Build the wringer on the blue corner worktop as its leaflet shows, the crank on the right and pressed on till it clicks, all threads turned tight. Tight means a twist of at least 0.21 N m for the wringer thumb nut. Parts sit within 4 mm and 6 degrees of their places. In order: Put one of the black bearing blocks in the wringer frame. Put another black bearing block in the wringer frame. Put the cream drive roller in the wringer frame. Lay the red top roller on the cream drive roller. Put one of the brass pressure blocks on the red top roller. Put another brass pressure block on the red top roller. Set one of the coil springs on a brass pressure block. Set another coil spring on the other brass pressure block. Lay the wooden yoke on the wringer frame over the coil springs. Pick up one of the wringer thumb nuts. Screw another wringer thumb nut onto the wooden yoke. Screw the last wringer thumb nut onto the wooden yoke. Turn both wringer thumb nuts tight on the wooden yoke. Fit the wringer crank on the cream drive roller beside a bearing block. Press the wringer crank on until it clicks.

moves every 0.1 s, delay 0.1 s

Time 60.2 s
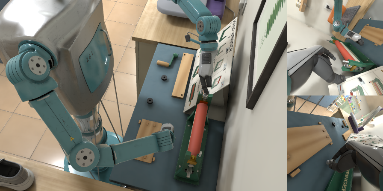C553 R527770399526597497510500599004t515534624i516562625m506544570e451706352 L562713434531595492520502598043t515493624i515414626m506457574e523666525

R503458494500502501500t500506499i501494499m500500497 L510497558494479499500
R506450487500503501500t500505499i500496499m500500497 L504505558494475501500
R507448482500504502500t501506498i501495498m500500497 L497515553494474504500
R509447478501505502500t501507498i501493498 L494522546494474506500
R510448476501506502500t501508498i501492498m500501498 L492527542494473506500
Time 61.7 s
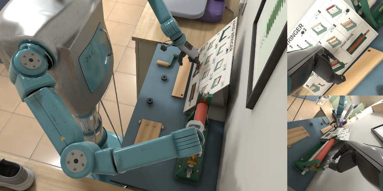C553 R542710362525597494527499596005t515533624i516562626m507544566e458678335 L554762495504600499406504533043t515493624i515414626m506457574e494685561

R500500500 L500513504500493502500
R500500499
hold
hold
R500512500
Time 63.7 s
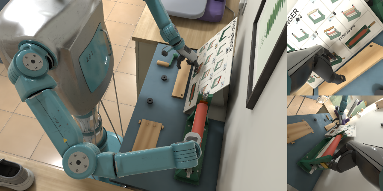C553 R542728362524597493528500596005t515533625i515563626m507544566e456685338 L552769497502600500404502527043t515493624i515414626m506457574e493688560

R499498500t500499500i500501500 L488521503
R494489502t500498500i500502500 L490518502
R489480503t500497500i500502500 L493514501
R487477503t500494500i500505500m500500501 L496507502
R488480503t500494500i500504500m500500502
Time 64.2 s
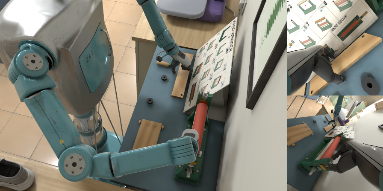C553 R538721363524597493528500596011t515529625i516566626m507544567e453683335 L547777498502600500404502527043t515493624i515413626m506457574e491692559

R493488502 Li500501500
Rm500500502
Rm500500502 Li500502500
R500500500m500500502
Rm500499505
Rt500496501i500505501m499499508
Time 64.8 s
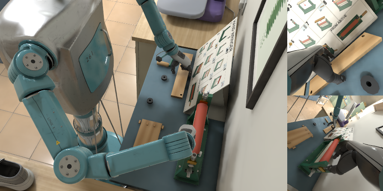C553 R536718364524597493528500596016t515525625i516569626m507544570e452683334 L547777498502600500404502527043t515493624i515413625m506457574e490692559

Rt500485502i502517502m499503523
Rt500473500i505528500m498524542
Rt501469497i505529497m499554544
Rt501477497i506520497m500553528
Rm502539509
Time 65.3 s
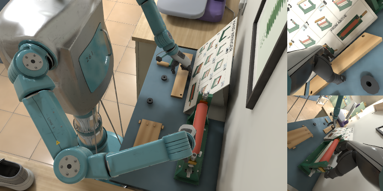C553 R536718364524597493528500596079t515496625i520601626m504579623e452683334 L547777498502600500404502527043t515493624i515414625m506457574e490692559

Rm502517500
hold
Li500501499
Rm500501500 Lt500496500i500500499
Lt500495500i500499500
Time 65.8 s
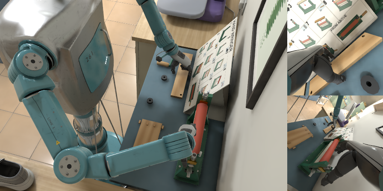C553 R536718364524597493528500596096t515488623i523604625m507606625e452683334 L547777498502600500404502527042t515492624i515414625m506457574e490692559

hold
Lt500496500
Lt500497500
Lt500497500
Lt500497500
Lt500497500
Lt500497500
hold
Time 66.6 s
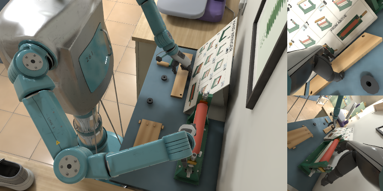C553 R536718364524597493528500596096t516488623i523604625m506606625e452683334 L547777498502600500404502527034t515484624i515414625m506457574e490692559

Lt500502500i500501500
Lt500496499i500507500m500500499
Lt501488498i501515499m500500497
Lt501480496i501522498
Lm500500497
Lt501479496i502522497m500500497
Lm500500497
Lm500500497
Lm500500497
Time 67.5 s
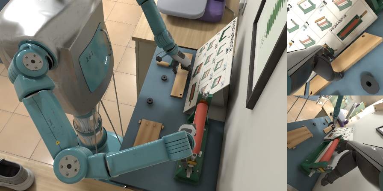C553 R536718364524597493528500596096t516488623i523604625m506606625e452683334 L547777498502600500404502527031t515482624i515417625m506456568e490692559

R498501504501501501500t500508501i500496500m500496500e499498498 L500499500
R490505518501505505500t500514501i500490500m500490500 L500494500m500500497
R481510532500510508500t500515501i501490500m500488500 L500484498
R473514543500513509500t499513500i501493499m500488500 L499469494
R469517549501516509500t499513500i500492499m500488500 L498456486m500499498
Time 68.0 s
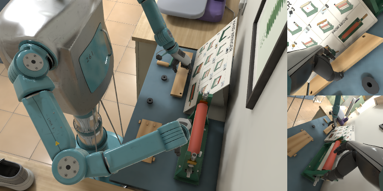C553 R528721376514599491540503592074t515504624i524592626m506594625e449685333 L547770497502600499404502527031t515482624i515417625m506456564e491689561

R468519552502518508500t500514500i500489500m500488500 L497450475
R470521552502520507500t500506500i500488500m500488500 L496449465499500501500e515491493
R472524552502522505500t500504500i500490500m500493500 L495451460499499503500e520496485
R475527552503523503500t500502500i500495500m500495500 L496453458499498504500e523501477
R478529553504523502500i500497500m500496500 L497455456499497504500e526504470
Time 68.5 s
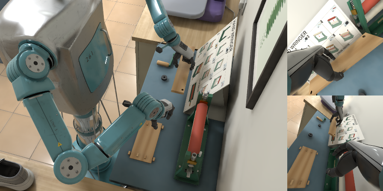C553 R512734404499600492570506571047t515516624i524577625m506579625e447696339 L545744479499600498403500525031t515482624i515417625m506455563e499685556

R481531553504522500500t500503500i500498500 L498457453499497504500e529504463
R485533552504519499500t500499500i500499500m500499500 L499459452498497504500e529503458
R489534553504516498500t500501500 L500460451498497503500e529500452
R494534553503512498500 L501462449499498503500e527497447
R497533553502508498500t500501500 L501464447e524493444
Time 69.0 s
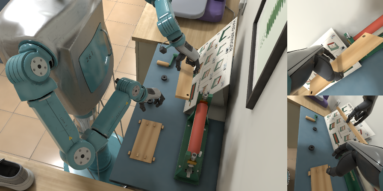C553 R505751433499600499589501545043t515517624i524576625m506576625e445715362 L544722453493600496402494520031t515482624i515417625m506455563e514686532

R500531552501504498500 L502467446e520489442
R502527547500502499500 L503470445e516486441
R503520536 L504473443500500499500
R502513524 L505477441500501498500
R501506511 L507484439501502496500
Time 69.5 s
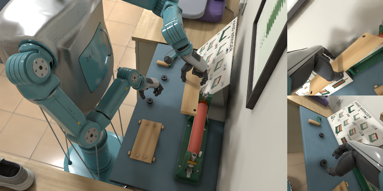C553 R506764455500600500591500540043t515518624i524576625m506576625e446721382 L545707423493600496402494520031t515482624i515417625m506455563e521679500

L509493440501503495500
L510506445501504495500
R500500500 L511515453501504495500e489487461
L509520468500503495500t502478495e493488475
L507517482500502496500e495494487
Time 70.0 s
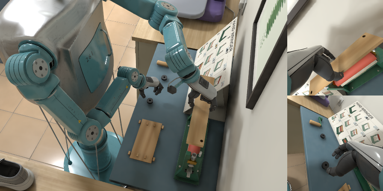C553 R506764456500600500591500541043t515518624i524576625m506576625e446721383 L550710396500600500403500526031t515482624i515417625m506455563e516671476

L504511493e498498495
hold
hold
hold
hold
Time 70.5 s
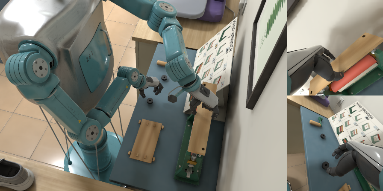C553 R506764456500600500591500541043t515518624i524576625m506576625e446721383 L551713395502600500404502527031t515482624i515417625m506455563e516671474

L498503501
L497505501e501499502
L497504501e502496501
Le501498501
hold
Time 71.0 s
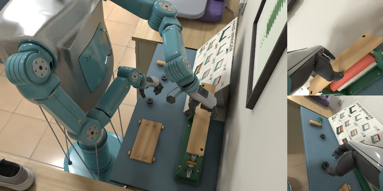C553 R506764456500600500591500541043t515518624i524576625m506576625e446721383 L550715395502600500404502527031t515482624i515417625m506455563e516670475

hold
hold
L500502500500499500500
L500504500
L500505500e500500500
L500505500e501497500
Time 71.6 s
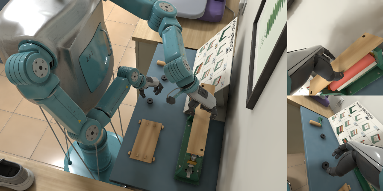C553 R506764456500600500591500541043t515518624i524576625m506576625e446721383 L550716395502600500403502526031t515482624i515417625m506455563e516671475

L501505500t503479496e501497500
L500505500e500500500
L500505500
L500505500
L500506500
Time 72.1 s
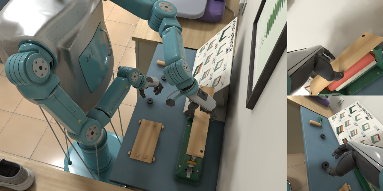C553 R506764456500600500591500541043t515518624i524576625m506576625e446721383 L550719395502600500404502526031t516482624i515417625m506455563e516671475

L500506500
L500506500
L500505500
L500505500e500499499
L500504500
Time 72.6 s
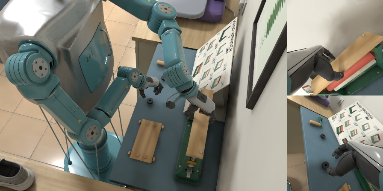C553 R506764456500600500591500541043t515518624i524576625m506576625e446721383 L550722395502600500404502526031t516482624i515417625m506455563e516672475

hold
hold
L500500500
hold
R500503500 Lt501486498i500514499
R501513499 Lt500497500i500503500
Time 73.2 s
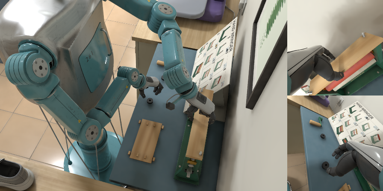C553 R506764456500600500591500541043t515518624i524576625m506576625e446721383 L550723395502600500404502526031t516483624i515417625m506455563e515672475

R501521499 Lt500501500i500499500
R500523500 Lt500501500i500499500
R500522500 Lt500501500i500498500
R500517500 Lt500502500i500498500
R500511500 L500498500t500509500i500494500m500501503
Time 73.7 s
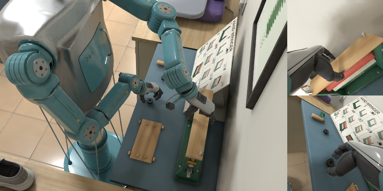C553 R506775456500600500591500541043t515518624i524576625m506576625e444722384 L550723395502600500403502526036t515485625i515414625m506455563e515672475

R500506500 L500490500t500510500m500501506
L500483500i500498500m500500506
L500482500t500503500i500501500m500500506e504486500
L500485500i500502500m500500506e505481500
L500491500e503488500
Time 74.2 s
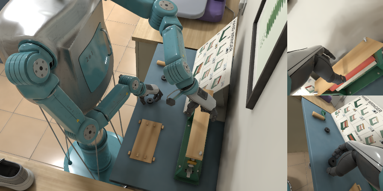C553 R506777456500600500591500541043t515518624i524576625m506576625e444722384 L550716395502600500404502526046t515495625i515411625m506456572e517666475

hold
hold
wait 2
Lt500503500i501496501m499500507
Lt500508500i504490501m499495526
Lt500514499i506489500m499470544
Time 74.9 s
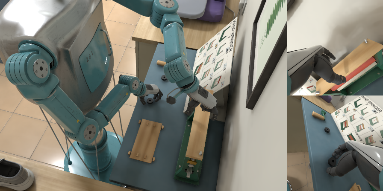C553 R506777456500600500591500541043t515518624i524576625m506576625e444722384 L550715395502600500403502526052t515498625i517406626m506457585e517665475

Lt500514499i507488498m498448541
Lm500452524
Lm503468505
Lm502483500
Lt500501500
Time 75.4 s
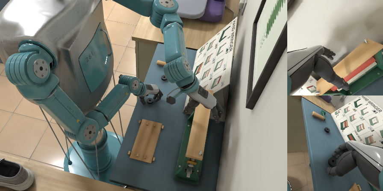C553 R506777456500600500591500541043t515518624i524576625m506576625e444722384 L550715395502600500403502526096t515512623i523394624m506398626e517666475

hold
Rt500504500i500496500m500495500 Lt500490501i500504501m500505499
Rt500505500i500495500 Lt500484501i500510501m500511499
Rt500505500i500495500m500495500 Lt500485501i500512501m500511500
Rt500504500i500495500m500495500 Lt500487500i500511500m500512500
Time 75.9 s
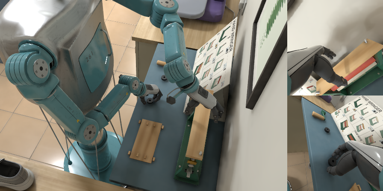C553 R506777456500600500591500541034t515522624i524571625m506571625e444722384 L550715395502600500403502526079t515498624i523404626m506404625e517665475

Rt500504500i500495500m500495500 Lt500487500i501511500m500512500
Rt500504500i500495500m500495500 Lt500487500i501511500m501512500
Rt500505500i500495500m500495500 Lt500495500i500511500m501512500
Rt500502500i500497500m500495500 Lt500497500i500509500m500505500
Ri500499500m500499500 Lt500498500i500505500m500505500
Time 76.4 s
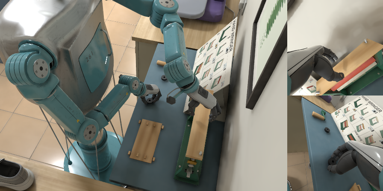C553 R506777456500600500591500541024t515526625i524566626m506564626e444722384 L550715395502600500403502526048t515485624i524421626m507421625e517665475

Rt500506499i499497499m500499499 Lt500499500i500501500m500501500
Rt501510497i499496498m500497498 Lt500495499i500502499m500504499
Rt501512497i499494498m500495498 Lt500501500i500501500m499500500
R500498500 L500499505499503500500t500497500i500503500m500502500
R500492500 L500497518497510501500t500501500i500500501m500500501
R500483498500500501500 L499494534496517502500i500499500
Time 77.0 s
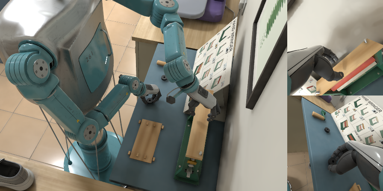C553 R506776455500600500591500541023t515527624i524565625m506564625e444722384 L550715396502600499405502530042t515481624i524425626m506424625e520666481

R500470493500500503500 L497491549495521502500t500501500i500499500
R502460482500500505500 L495489559494523502500e512498582
R504457467500501505500 L492491563495525502500
R507457455500502505500e510485464 L489494562496526501500
R511458450500502504500 L486500559496526500500
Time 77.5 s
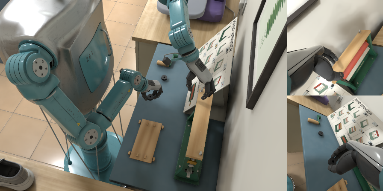C553 R507758445494600501592505540023t515527624i524565625m506564625e448718372 L548710424497599490424505565043t515482624i524424626m506424626e524666523

R514459449500503502500 L484505555496527499500
R516461449500504500500 L482511550497528499500
R518462449499504499500 L481517544498527498500
R520463449499504499500 L480524539499527497500
R522464449499504498500 L479532536500527497500
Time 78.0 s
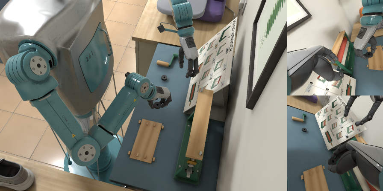C553 R515736418493600501594506534023t515527624i524565625m506564625e450708355 L538716451495599486464511593043t515482624i524424626m506424626e512666551

R524466449499505497500 L478539534501527497500
R525467449499505497500 L479545532502526497500
R526468449499504497500 L481549532503525496500
R528471448500503497500 L484552533504523496500
R530475448500502498500 L488552534504521497500
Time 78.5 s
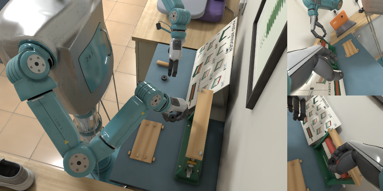C553 R528718391499600500596501527023t515527624i524565625m506564625e452696343 L527739469496600492512509599043t515482624i524424626m506424626e504673558

R530480448499502499500 L492549536504519497500e494512501
R531487449 L496544538504516497500e495509501
R528496455 L499536536504513498500e496509500
R522505466500500499500 L501526528503509499500e497506500
R514509479 L502516518502506499500
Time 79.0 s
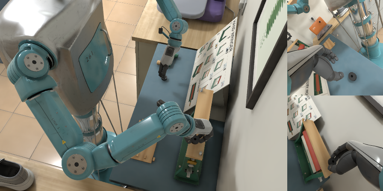C553 R544711365500600500597500525023t515527624i524565625m506564625e456688340 L525762489499600499540502591043t515482624i524424626m506424626e501679558

R506506490 L502507509
hold
hold
hold
R500503501
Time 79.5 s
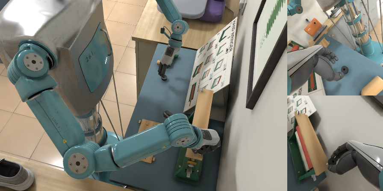C553 R546714361500600500597500525023t515527624i524565625m506564625e457688340 L525765492500600500544500590043t515482624i524424626m506424626e501679558

R501507501499501500500
R501509501
R500508500
R500507500
R500506500
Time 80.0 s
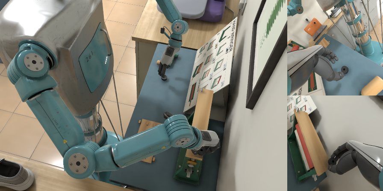C553 R547717361500600499597500524023t515527624i524565625m506564625e456689340 L525765492500600500544500590043t515482624i524424626m506424626e501679558

R500504500
hold
hold
L499510500
L499520500
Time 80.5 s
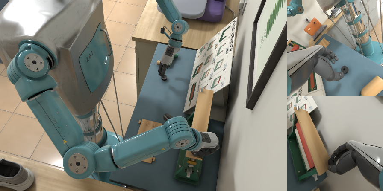C553 R547718361500600499597500524023t515527624i524565625m506564625e456690341 L525765492500600500544500590043t515482624i524424626m506424626e501680558

L499523500500500499500
L500521500
L500517500
L500512500
L500506500
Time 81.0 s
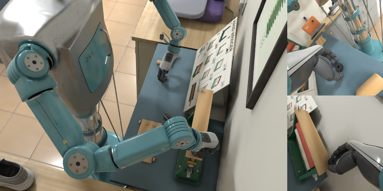C553 R547719361500600499597500524023t515527624i524565625m506564625e456690341 L525776492500600500544500590043t515482624i524424626m506424626e501685554

hold
hold
Lt500498501i500504500m500503500
Lt500495501i500506500m500506500
Lt500495500i500506500
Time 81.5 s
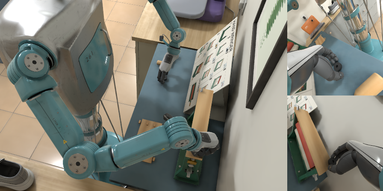C553 R547719361500600499597500524023t515527624i524565625m506564625e456690341 L525777492501600500544500590038t515480625i524427626m506427626e501686554

Lt500494500i500506500m500506500
Lt500494500i500506500m500506500
Lt500495500i500506500m500506500
Lt500494500i500506500m500506500
Lt500497499i500502499m500502499
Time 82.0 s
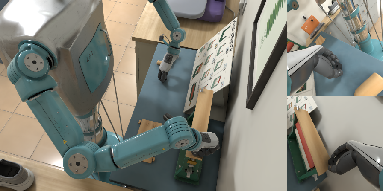C553 R547718361500600499597500524023t515527624i524565625m506564625e456690341 L525777492501600500544500590024t515474625i524435626m506435626e501686554

Lt500493498i499503499m500502498
Lt501489497i499504499m500504498
L500499500t501488497i499505499m500505498
L500495500i499506498
L501487499t501489497i499507498m500506498
